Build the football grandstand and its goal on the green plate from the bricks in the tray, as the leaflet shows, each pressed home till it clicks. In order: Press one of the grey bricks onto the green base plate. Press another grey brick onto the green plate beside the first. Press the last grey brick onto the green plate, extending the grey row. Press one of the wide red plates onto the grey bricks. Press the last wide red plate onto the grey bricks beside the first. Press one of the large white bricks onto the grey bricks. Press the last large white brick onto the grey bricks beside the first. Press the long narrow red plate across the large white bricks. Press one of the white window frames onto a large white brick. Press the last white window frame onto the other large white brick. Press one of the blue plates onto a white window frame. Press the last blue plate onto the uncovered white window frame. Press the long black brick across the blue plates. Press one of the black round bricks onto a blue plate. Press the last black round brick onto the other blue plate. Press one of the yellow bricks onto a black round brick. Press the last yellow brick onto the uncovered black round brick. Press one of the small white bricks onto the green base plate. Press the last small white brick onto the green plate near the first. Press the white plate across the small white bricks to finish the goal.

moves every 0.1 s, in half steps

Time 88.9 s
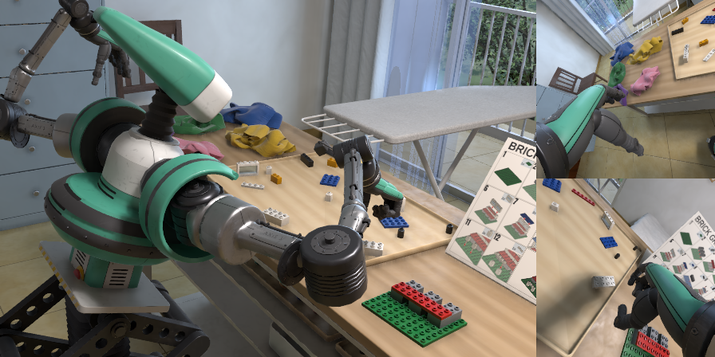C523 R564658560501600500575500567026t516518607i516575607m507543574r490541566l479540560e535625460 L403611664500600500448500414096t515512623i521394624m504394625r487393622l472396602e347630619

R425498578500492500500
R422502575501492502500
R421506573501492502500
R421508573500494500500e535476581
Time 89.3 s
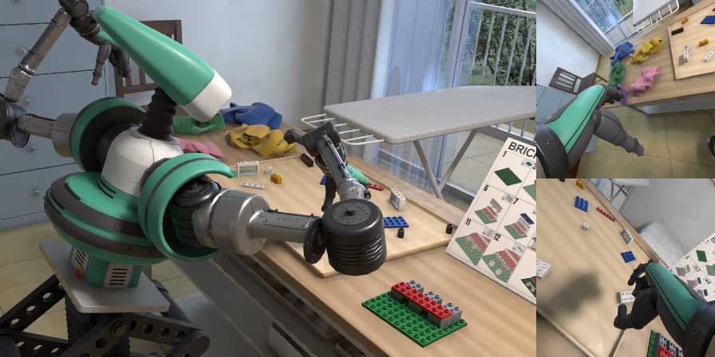C523 R548658576500600500571500571026t516518607i516575607m507543574r490541566l479540560e544620474 L403611664500600500448500414096t515512623i521394624m504394625r487393622l472396602e347629619

R418512570500494500500e530476589
R417514568502492499500e524478589
R419520568500492500500
R423526568500494500500
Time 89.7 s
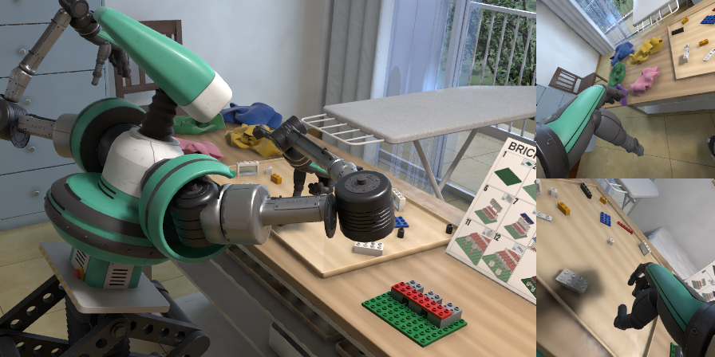C523 R531661591501600499567500574026t516518607i516575607m507543574r490541566l479540560e549615494 L403611664500600500448500414096t515512623i521394624m504394625r487393622l472396602e347630619

R426534565501494502500
R436540557503494501500
R453544544e498506567
R470542529
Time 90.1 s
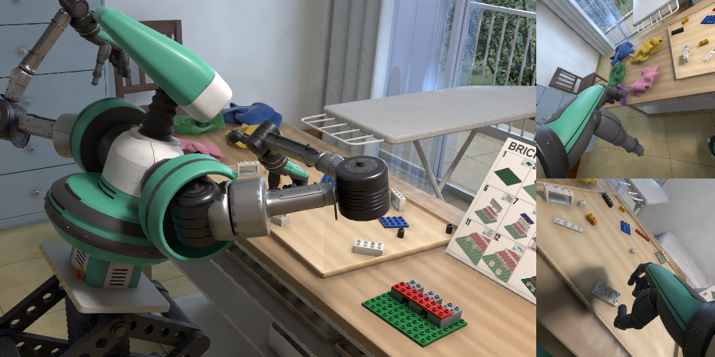C523 R518670603500600500565500576026t516518607i516575607m507543574r490541566l479540560e550616513 L403611664500600500448500415096t515512623i521394624m504394625r487393622l472396602e347630619

R486532514500498500500
R493524505
hold
hold
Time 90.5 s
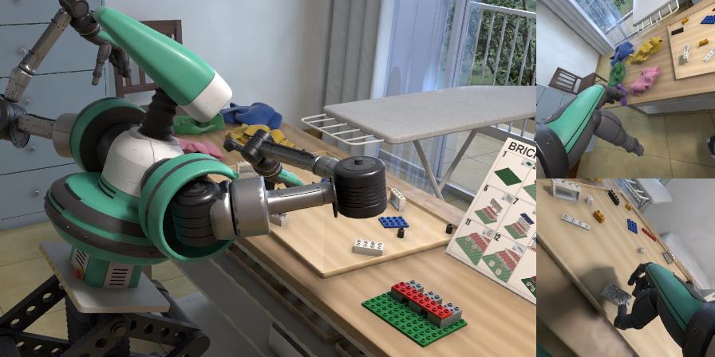C523 R516675605500600500564500577026t516518607i516575607m507543574r490541566l479540560e550618516 L403611664500600500448500414096t515512623i521394624m504394625r487393622l472396602e347630619

hold
R498504501
R496510501
R496516501
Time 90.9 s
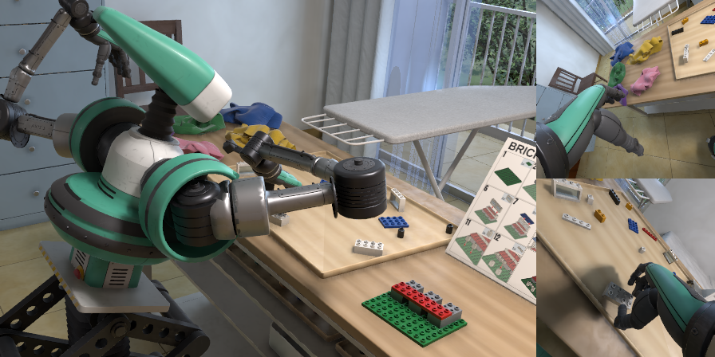C523 R516676605500600500564500577026t516518607i516575607m507543574r490541566l479540560e550618517 L403611664500600500448500414096t515512623i521394624m504394625r487393622l472396602e347630619

R498518501502500499500
R500518500
R500516500
R500514500
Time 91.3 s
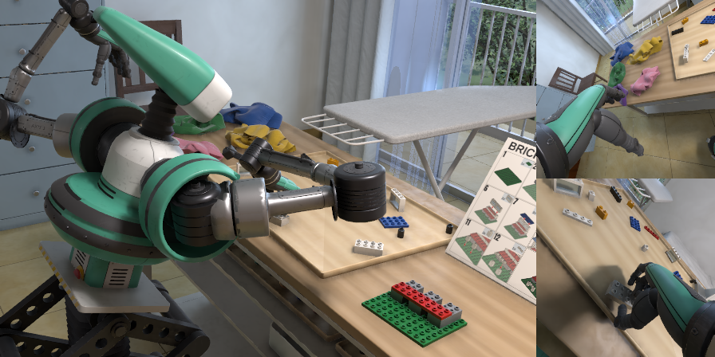C523 R516680606500600500564499577026t516518607i516575607m507543574r490541566l479540560e550620517 L403611664500600500448500414096t515512623i521394624m504394625r487393622l472396602e347630619

R500510500
hold
hold
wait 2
Rt500503500i500498501
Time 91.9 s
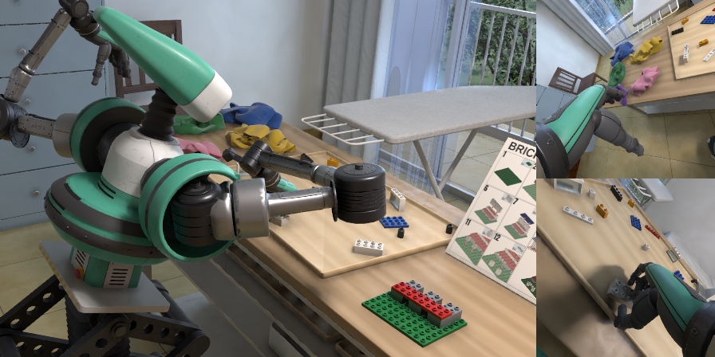C523 R516681606500600500564499577026t516518607i516575607m507543574r490541566l479540560e550621517 L403611664500600500448500414096t515512623i521394624m504394625r487393622l472396602e347630619

Rt501508500i501492501
Rt501512500i501488501
Ri501489500
Rt500501500i500499499
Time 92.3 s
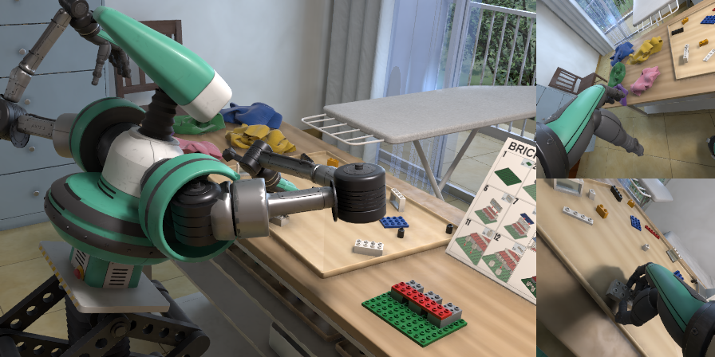C523 R516681606500600501564499577015t517525608i517568610m507543574r490541566l479540560e550621517 L403611664500600500448500414096t515512623i521394624m504394625r487393622l472396602e347630619

Rt500497498i501497497m500500499r500500499l500500499
Rt500500497i501494496m500500497r500500497l500500497
Rt500503498
Rm500500497r500500497l501500497
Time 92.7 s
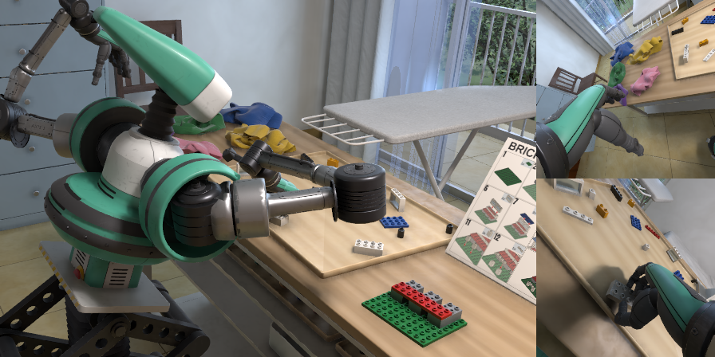C523 R516681605500600500564499577016t517524606i517567607m507543571r490541563l479540557e550621517 L403611664500600500448500414096t515512623i521394624m504394625r487393622l472396602e347630619

Rt500507498i501493498m500500497r500500497l501501498
Ri501492498m500500497l501501498
R500496500m500500497r499500497l500500498
R500492500
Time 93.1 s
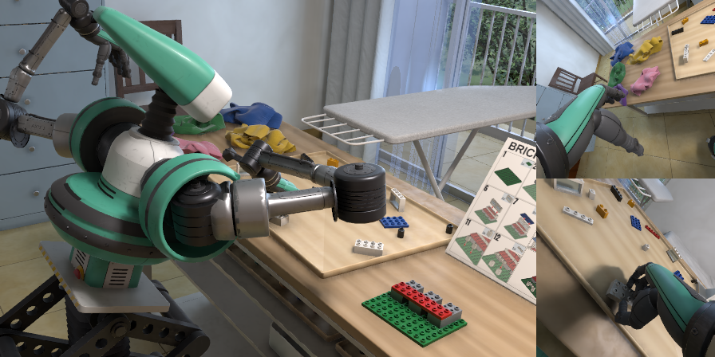C523 R516680606500600500564499577015t517525606i517567608m507543567r490541560l479540554e550621517 L403611664500600500448500414096t515512623i521394624m504394625r487393622l472396602e347630619

R500484500t500505498i502491496m500500497r500501497l500500498
R499478498
R499474498m500500497r500501498l500501498
R500472500
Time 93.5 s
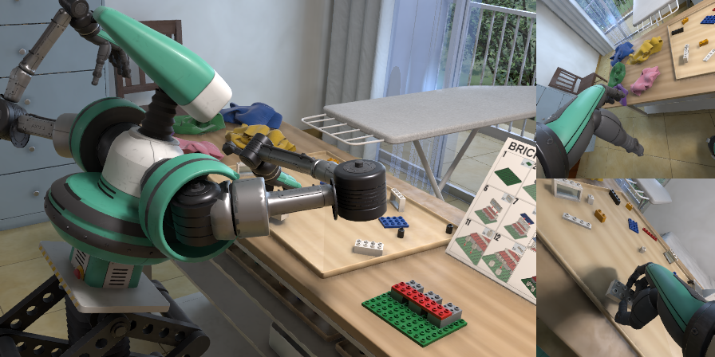C523 R515676605500600501564499577015t517525607i518567608m507543564r490541557l479541552e550619517 L403611664500600500448500414096t515512623i521394624m504394625r487393622l472396602e347630619

R500476500m500501498r499501498
R500482500e500488496
Re499490498
hold
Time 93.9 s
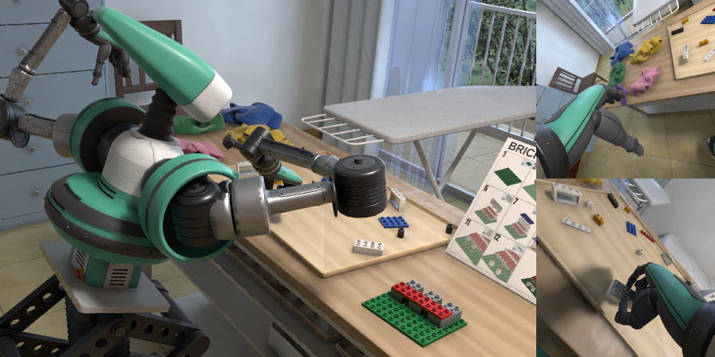C523 R516673605500600501564499577016t517525607i518567608m507544563r490542556l478541552e550617516 L403611664500600500448500414096t515512623i521394624m504394625r487393622l472396602e347630619

hold
hold
R509488490
R522476479
R543470462501504502500
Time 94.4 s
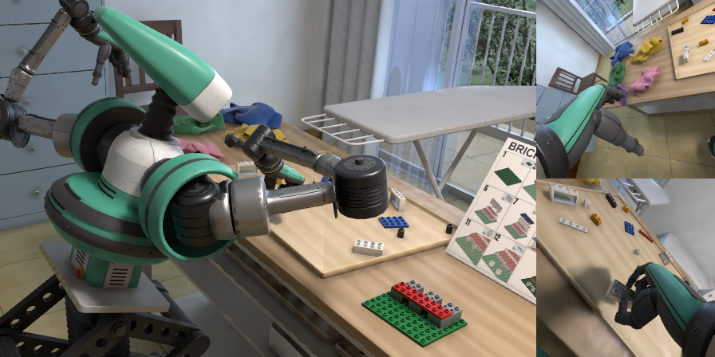C523 R518671604500600501564499577016t517525607i518567608m507544563r490542556l478541552e550617513 L403611664500600500448500415096t515512623i521394624m504394625r487393622l472396602e347630619

R563472446
R578478436498506501500e498502394
R585482431498506501500e488506395
R587486430500508500500e480512398
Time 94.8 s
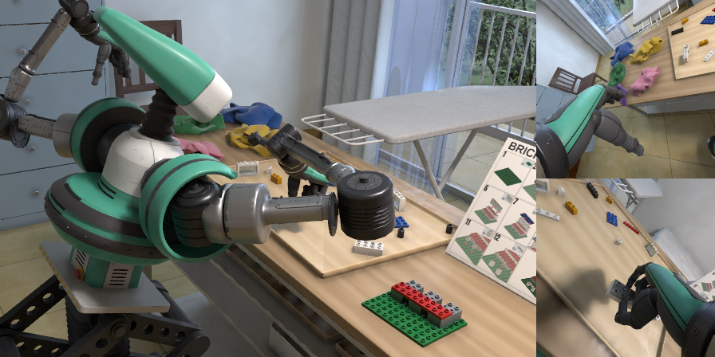C523 R533666591499600500567500574016t517525607i518567608m507544563r490542556l478541552e550618493 L403611664500600500448500414096t515512623i521394624m504394625r487393622l472396602e347630619

R587488430500506500500e475518401
R589490429500506500500e468518407
R589492429498506501500e466518419
R589496429498508501500e466518428
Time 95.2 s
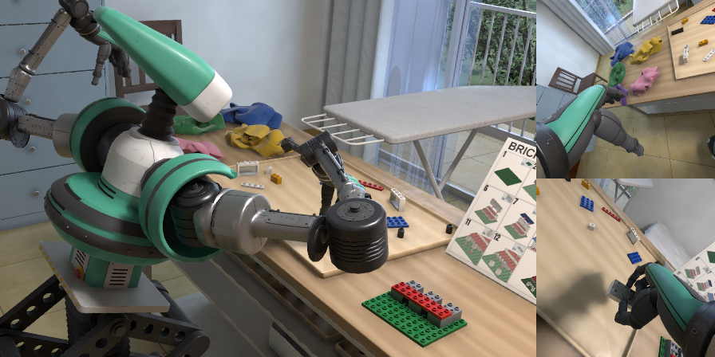C523 R551664576499600501570500571016t517525607i518567608m507544563r490542556l478541552e543621473 L403611664500600500448500415096t515512623i521394624m504394625r487393622l472396602e347630619

R586498428500508500500e463518437
R585498426499506498500
R585496425499506498500
R580500420500508500500
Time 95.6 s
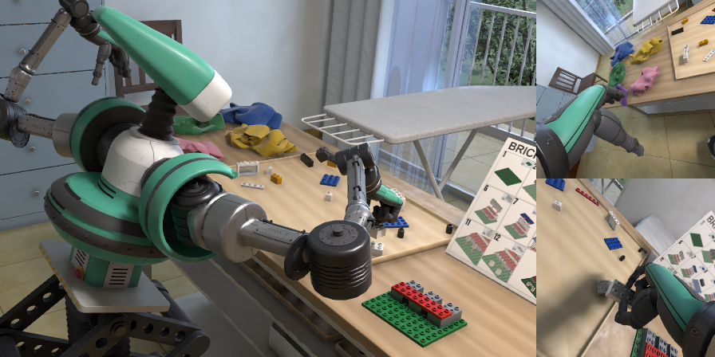C523 R569663561500600500574500568016t517525607i518567608m507544563r490542556l478541552e535625460 L403611664500600500448500415096t515512623i521394624m504394625r487393622l472396602e347629619

R576502419500508500500
R573502416500506500500
R569504413500506500500
R565506408500508500500
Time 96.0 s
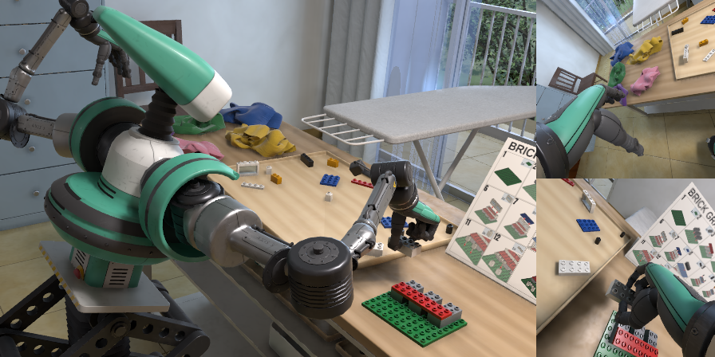C523 R585664543499600500577501564016t517525607i518567608m507544563r490542556l478541552e528628452 L403611664500600500448500414096t515512623i521394624m504394625r487393622l472396602e347630619

R560508406
R551512405500506500500
R544516408498506501500e469512475
R533518423497506499500e474512482
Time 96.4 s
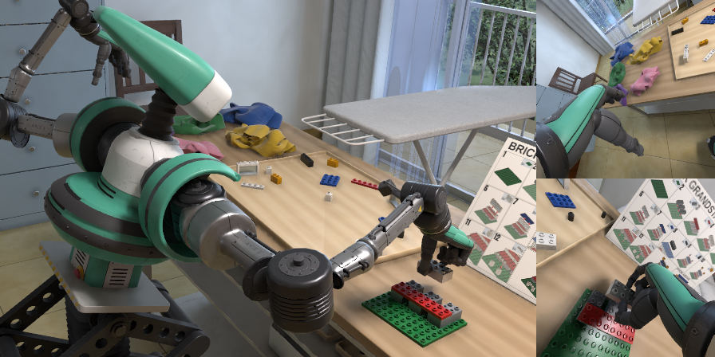C523 R596667523499600500580501560016t517525607i518567608m507544563r490542556l478541552e521630446 L403611664500600500448500414096t515512623i521394624m504394625r487393622l472396602e347630619

R525520441e479510485
R513518463500502500500e485504489
R505516481e491502493
R502510493e496502495
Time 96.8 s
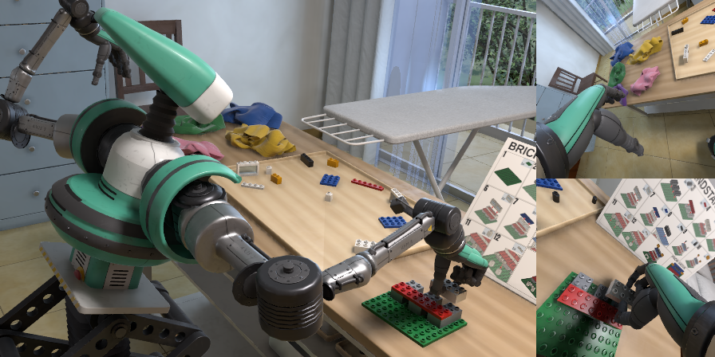C523 R599671514499600500581501559016t517525607i518567608m507544563r490542556l478541552e517631444 L403611664500600500448500415096t515512623i521394624m504394625r487393622l472396602e347630619

Re499502498
hold
hold
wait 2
R496502500
